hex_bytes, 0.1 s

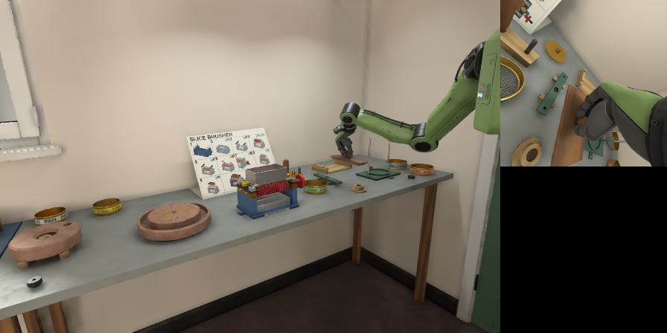R 430 285 1255, 39 92 5, -26 6 96, 15, tips 16 30 124, 24 58 125, 6 64 125, -10 43 56. Base. Camera 438, -1 25 97, 100 5 0

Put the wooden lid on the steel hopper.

8B17F773A7C5832722FF6800800800800800800800800800800800800800800800
